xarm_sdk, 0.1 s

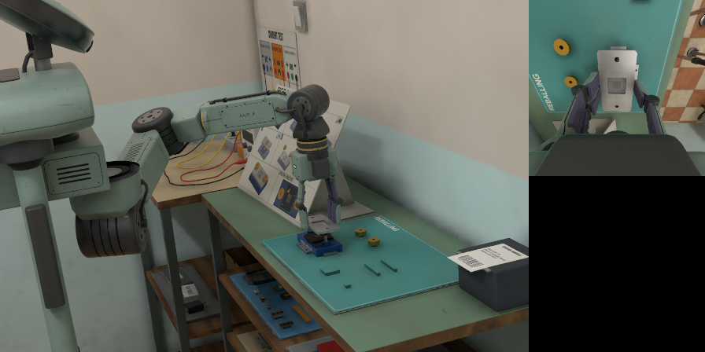R 658 86 72, 0 0 -100, -100 -1 0, 54. Camera 111 -1446 638, 26 92 -27, 95 -30 -11
arm.set_servo_cartesian([658.2, 85.9, 72.1, 180.0, -0.2, -89.6])
arm.set_gripper_position(379)

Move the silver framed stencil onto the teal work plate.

arm.set_servo_cartesian([670.9, 46.2, 77.1, 180.0, -0.1, -89.7])
arm.set_gripper_position(351)
